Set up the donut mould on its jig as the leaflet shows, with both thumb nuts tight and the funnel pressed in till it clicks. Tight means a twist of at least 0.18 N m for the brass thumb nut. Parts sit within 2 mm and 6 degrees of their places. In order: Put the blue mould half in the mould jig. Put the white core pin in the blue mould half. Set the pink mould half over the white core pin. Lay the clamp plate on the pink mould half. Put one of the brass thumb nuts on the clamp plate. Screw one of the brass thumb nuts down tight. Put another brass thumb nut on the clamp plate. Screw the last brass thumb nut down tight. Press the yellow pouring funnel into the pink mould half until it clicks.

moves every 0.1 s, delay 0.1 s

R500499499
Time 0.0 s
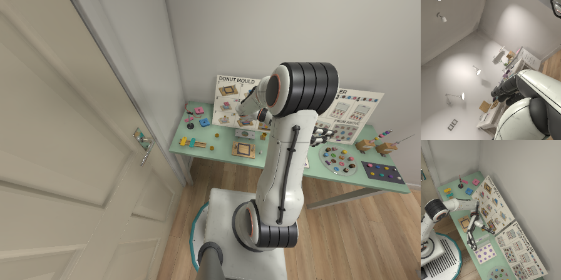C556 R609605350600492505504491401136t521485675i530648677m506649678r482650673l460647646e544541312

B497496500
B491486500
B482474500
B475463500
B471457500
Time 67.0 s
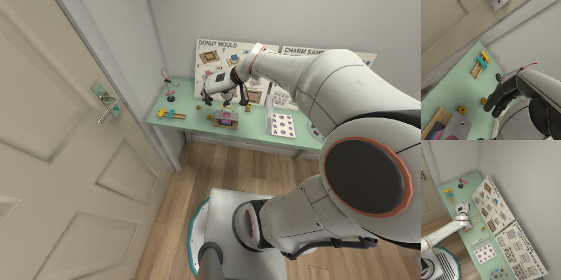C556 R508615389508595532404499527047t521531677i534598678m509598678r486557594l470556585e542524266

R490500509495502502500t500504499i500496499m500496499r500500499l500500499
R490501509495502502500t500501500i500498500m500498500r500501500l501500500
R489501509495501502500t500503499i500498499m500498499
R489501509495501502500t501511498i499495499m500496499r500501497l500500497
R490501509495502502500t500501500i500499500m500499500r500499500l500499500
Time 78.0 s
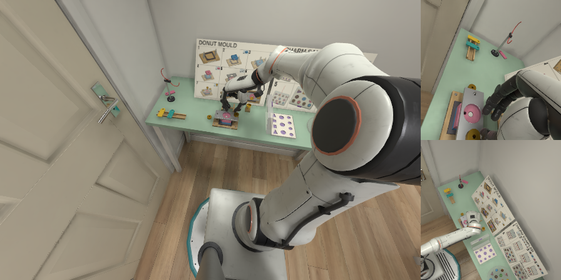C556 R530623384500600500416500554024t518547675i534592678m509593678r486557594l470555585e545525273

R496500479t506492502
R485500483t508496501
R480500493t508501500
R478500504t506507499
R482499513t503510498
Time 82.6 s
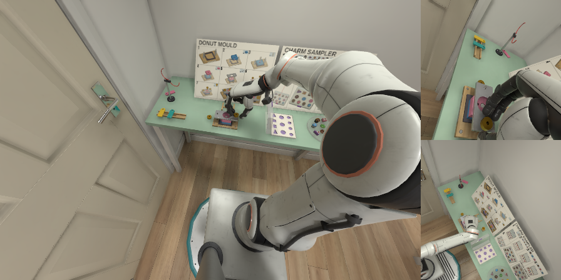C556 R533623377500600500416500555030t521541676i534592678m509593678r486557594l470555585e545525268

R506499508500501500500
R503499514
R493499519
R489500511
R493499495500500500500
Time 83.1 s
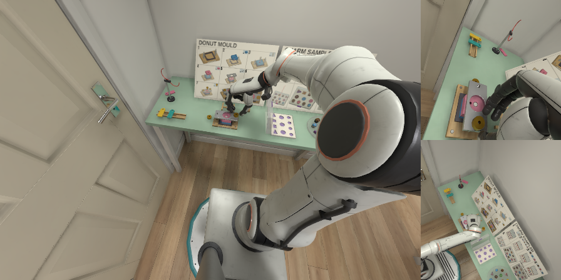C556 R532623384500600499417500555030t521541677i534592678m509593678r486557594l470556585e545525274

R495498484
R492499481
R488499483t506502500
R484499486t508506499
R491499490t508510499
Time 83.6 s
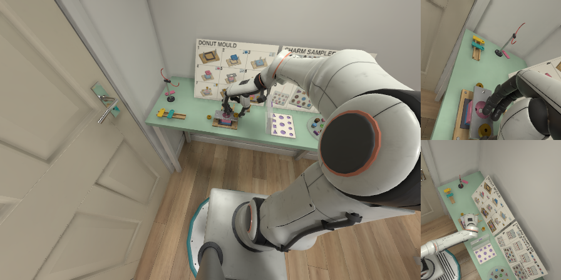C556 R528623378501600500416501555039t519533678i534592678m509593678r486557594l470556585e544524267

R508499492t505511498
R520500500t502507499
R522500514t498500500
R512500523t497497501
R498500524t497497501
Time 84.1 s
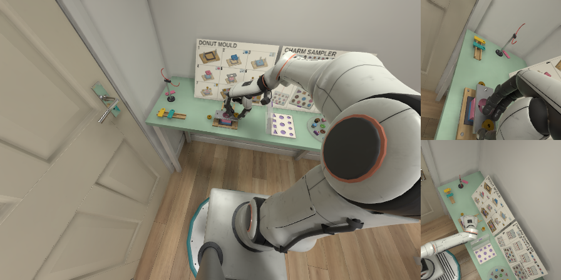C556 R534623379500600500417500555028t524543676i534592678m509593678r486557594l470556585e545525272

R490500512t498498500
R492499495
R495498484
R492499481
R487500483t506503500
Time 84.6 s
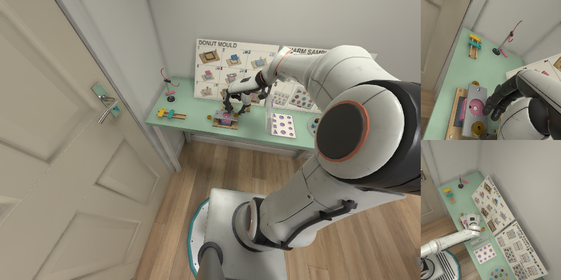C556 R531623381500600500417501555034t516538677i534592678m509593678r486557594l470556585e544525270

R483500486t508506500
R491500490t508510499
R508499492t504511498
R520499500t501507498
R522499514t498500500
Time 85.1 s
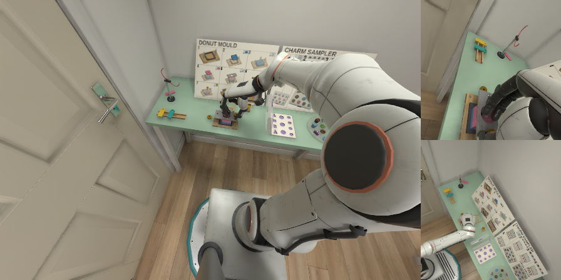C556 R530623375500600500417500555028t524543676i534592678m509593678r486557594l470556585e544524266

R512500523t497497501
R498500524
R490500513
R492500495
R494499484
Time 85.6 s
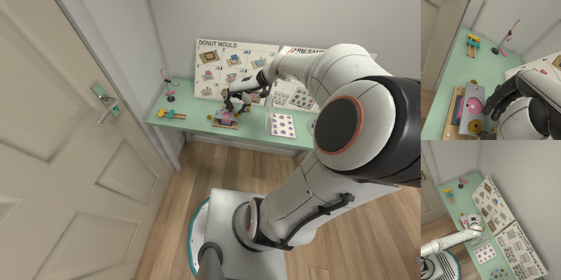C556 R532623384500600499417501555031t520540677i534592678m509593678r486557594l470556585e545525273

R492499481
R487499483t506502500
R483499486t508505499
R490499489t508510498
R508500492t505511498
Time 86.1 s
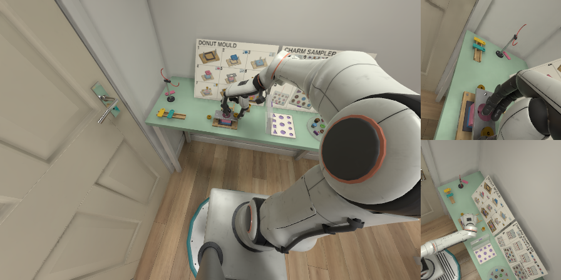C556 R527623376500600500417501555035t522536677i534592678m509593678r486557594l470556585e544524266

R520500500t501505499
R522500514t498499500
R512500523t497498501
R497500524
R490499512t499499500
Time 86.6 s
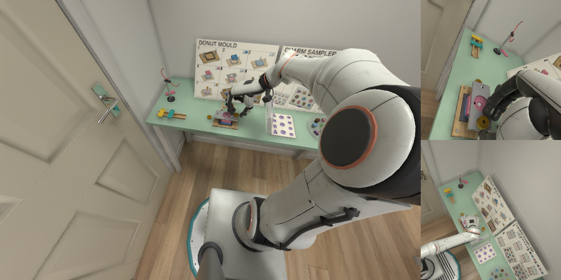C556 R534623382500600499417500555030t522541677i534592678m509593678r486557594l470556585e545525274

R492499495
R494498484
R492499481t502501500
R488500483t506502500
R483500487t508505500
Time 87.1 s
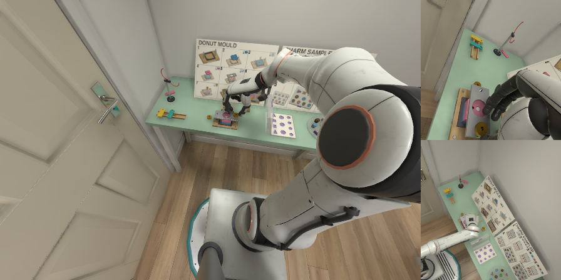C556 R530623379501600500416500555036t515535677i534592678m509593678r486557594l470556585e544525268

R490500489t509509499
R507500491t507512499
R517500497t502507499
R516500506t498500500
R510500509499495500500t497497500
